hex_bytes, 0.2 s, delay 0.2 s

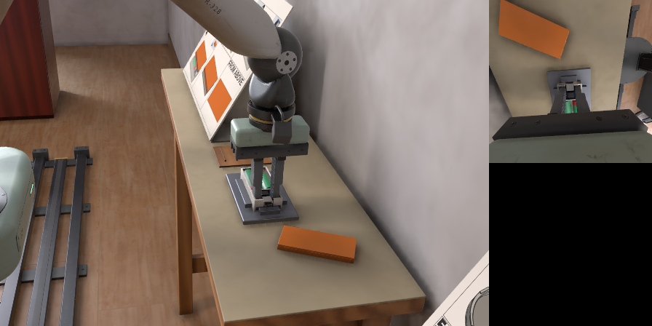R 52 457 753, 0 100 0, -98 0 -21, 18. Camera 490, 2 47 88, 100 -4 0

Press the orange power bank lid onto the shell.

7FB7FF7DA800800800BEE
